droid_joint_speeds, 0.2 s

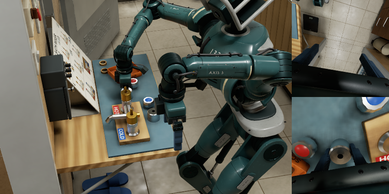R joints 85 58 -101 113 81 -77 65, 408 -246 25, 0 0 -100, 15 99 0, 50. L joints -2 135 7 81 134 -99 -1, 371 467 395, 0 0 -100, 0 100 0, 110. Torso joints 346. Base. Camera 601 1456 1263, -13 -80 -59, -98 19 -4

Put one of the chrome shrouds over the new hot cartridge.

[0.34, 0.05, -0.03, 0.12, 0.25, -0.17, 0.02, 0.64, 0.01, -0.02, -0.01, 0.03, -0.01, 0.02, 0.01, 0.00, 0.009, 0.000, 0.000, 0.00]
